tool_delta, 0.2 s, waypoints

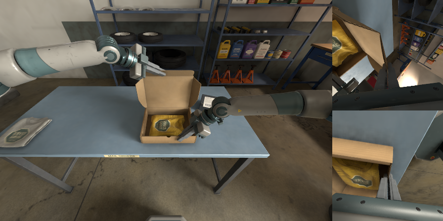R 72 528 368, -57 82 0, 1 0 -100, 4. L -18 264 568, 69 54 48, 0 -66 75, 5. Base. Head 0 42. Camera 575, 0 67 74, 100 0 0

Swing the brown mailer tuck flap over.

R500500500500500500503 L502492502483500516502 B500500500
